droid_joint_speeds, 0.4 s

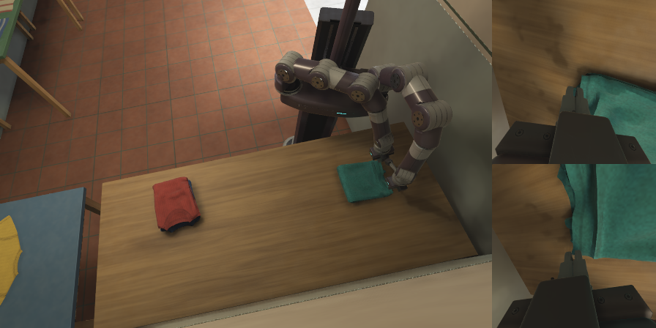R joints -68 75 -5 79 36 21 10, 220 323 851, -11 29 -95, 40 -86 -31, 5. L joints 25 44 35 89 -42 21 41, 353 388 854, -17 19 -97, 41 -88 -24, 5. Torso joints 797. Base. Camera 940 -102 2073, -41 -17 -90, -24 97 -7

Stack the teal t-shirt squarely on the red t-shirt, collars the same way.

[0.00, 0.00, -0.05, 0.04, -0.01, 0.00, 0.01, 0.92, 0.00, -0.03, 0.01, 0.00, 0.03, 0.01, -0.03, 0.92, 0.101, 0.000, 0.000, 0.000]
